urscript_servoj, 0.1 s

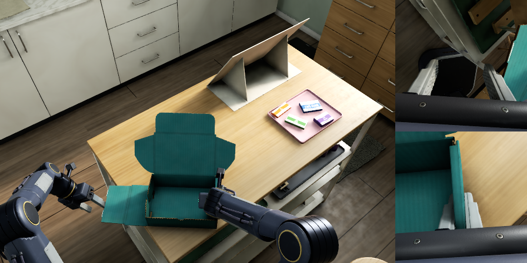R joints -13 27 10 114 -68 34 72, 502 -106 885, 50 0 -86, 0 -100 0, 9. L joints 19 36 -9 84 16 66 -34, 487 314 828, -1 -51 -86, 0 -86 51, 64. Torso joints 428. Base. Camera -53 -74 1928, 63 3 -77, 5 -100 0
servoj([-0.2203, 0.4701, 0.1709, 1.9865, -1.1838, 0.5993, 1.2504]) # right
rq_move(234) # right
servoj([0.3245, 0.6340, -0.1613, 1.4633, 0.2773, 1.1509, -0.5904]) # left
rq_move(107) # left
set_torso([0.428])
set_base([0.000, 0.000, 0.0000])

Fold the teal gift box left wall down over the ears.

servoj([-0.2298, 0.4699, 0.1583, 1.9952, -1.2185, 0.5865, 1.2827]) # right
rq_move(255) # right
servoj([0.2961, 0.6213, -0.1574, 1.4958, 0.2780, 1.1233, -0.5667]) # left
set_base([0.000, 0.000, 0.0004])
